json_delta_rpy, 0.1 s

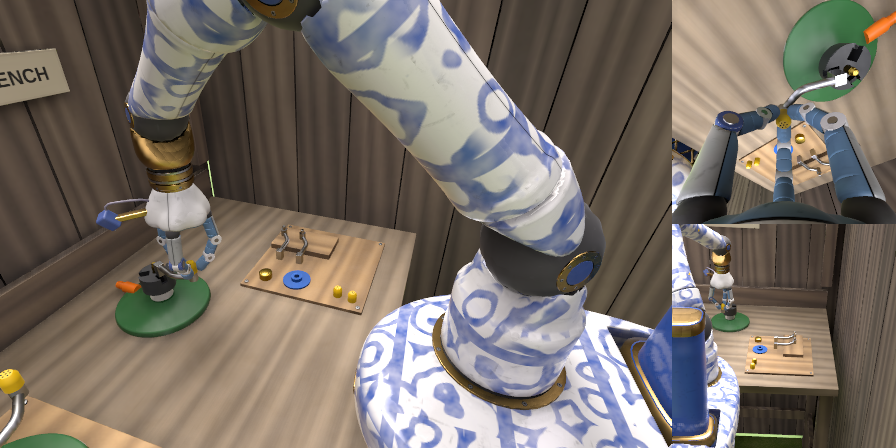R 534 -40 132, 2 0 -100, 34 -94 1, 12, tips 0 -14 146, 12 6 146, -13 8 146. Base. Camera 189 354 506, 21 -83 -52, -97 -26 3

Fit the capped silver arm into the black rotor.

{"arm": {"position": {"x": 1.9, "y": -0.1, "z": -0.1}, "rotation": {"roll": -0.4, "pitch": 0.3, "yaw": 0.3}, "grip": 0.00}}
